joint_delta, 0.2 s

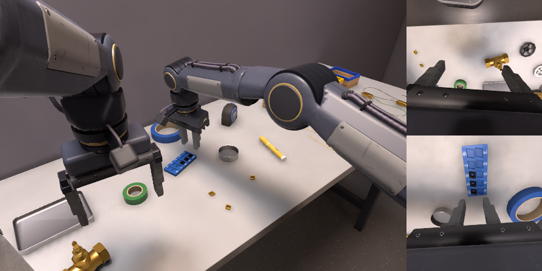R joints -16 81 -13 23 -13 76 78, 708 -81 60, 11 -9 -99, 89 46 5, 33. L joints -20 21 -6 101 -19 64 23, 437 164 205, 0 0 -100, 0 100 0, 110. Torso joints 502. Camera 100 189 540, 73 -38 -57, -47 -88 -3

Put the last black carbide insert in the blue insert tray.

R471415496586499506508500
